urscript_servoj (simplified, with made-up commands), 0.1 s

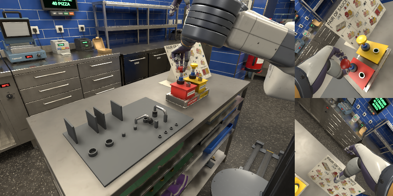R joints 113 24 -68 72 -107 101 -136, 620 -125 446, 0 0 -100, 100 0 0, 96, tips 15 -12 123, 21 106 124, 4 106 125, -13 107 122, -28 104 102. L joints 114 46 -106 118 84 -51 37, 497 79 193, 0 -1 -100, -75 66 -1, 31, tips 15 -23 124, 25 -69 125, 6 -69 125, -10 -43 56, -22 -42 51. Torso joints 659. Base. Camera 199 843 421, 50 -74 -45, -83 -56 0
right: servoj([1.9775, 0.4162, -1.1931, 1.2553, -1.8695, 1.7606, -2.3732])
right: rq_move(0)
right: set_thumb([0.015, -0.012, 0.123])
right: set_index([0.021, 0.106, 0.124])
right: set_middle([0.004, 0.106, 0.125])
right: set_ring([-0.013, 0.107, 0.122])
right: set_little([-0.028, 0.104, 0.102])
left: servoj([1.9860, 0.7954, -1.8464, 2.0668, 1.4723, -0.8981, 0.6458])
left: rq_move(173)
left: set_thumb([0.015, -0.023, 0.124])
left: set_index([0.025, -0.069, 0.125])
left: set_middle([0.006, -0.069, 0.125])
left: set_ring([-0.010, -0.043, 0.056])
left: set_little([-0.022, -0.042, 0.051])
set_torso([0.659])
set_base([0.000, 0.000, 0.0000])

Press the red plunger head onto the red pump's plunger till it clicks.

right: servoj([1.9766, 0.4094, -1.1955, 1.2382, -1.8715, 1.7561, -2.3825])
left: servoj([1.9570, 0.7923, -1.8649, 2.0638, 1.4448, -0.8829, 0.6514])
left: rq_move(213)
left: set_thumb([0.019, -0.060, 0.109])
left: set_index([0.022, -0.050, 0.119])
left: set_middle([0.005, -0.051, 0.118])
left: set_ring([-0.010, -0.044, 0.056])
set_torso([0.658])
set_base([0.000, 0.000, -0.0002])
